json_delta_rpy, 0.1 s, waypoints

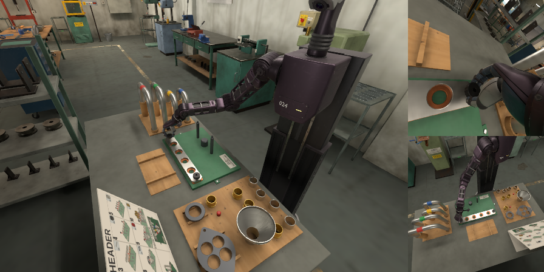R 332 -572 47, 0 0 -100, 64 -77 0, 26, tips 12 19 104, 21 58 105, 6 57 105, -9 36 47, -18 35 43. Base. Camera 785 266 741, -53 -60 -60, -76 65 1

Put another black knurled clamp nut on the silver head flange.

{"arm": {"position": {"x": 0.7, "y": -0.3, "z": 0.2}, "rotation": {"roll": -0.1, "pitch": 0.2, "yaw": -25.6}, "grip": 0.13, "thumb": {"thumb_x": 2.4, "thumb_y": 14.3, "thumb_z": -3.4}, "index": {"index_x": -2.0, "index_y": -7.3, "index_z": -1.5}, "middle": {"middle_x": -0.3, "middle_y": -7.1, "middle_z": -2.3}, "ring": {"ring_x": -0.2, "ring_y": 0.2, "ring_z": -0.2}, "little": {"little_x": 0.3, "little_y": 0.0, "little_z": 0.0}}, "base": {"forward": 0.0, "left": -0.1, "turn_left": 0.0}}
